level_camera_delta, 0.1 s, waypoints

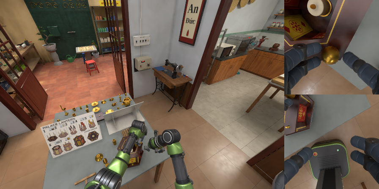R 80 745 354, 0 99 17, 100 0 2, 53, tips 0 -36 145, 12 35 146, -12 34 146. L -14 854 471, -11 98 -18, 51 21 84, 30, tips 0 25 145, 12 -23 146, -12 -23 147. Base. Head -6 38. Camera 1841, 0 62 79, 100 0 0

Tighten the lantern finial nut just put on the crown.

R499500500500500500499i500500500m500500500 L500500500500504500492t500496500i500504500m500505500 B500501500
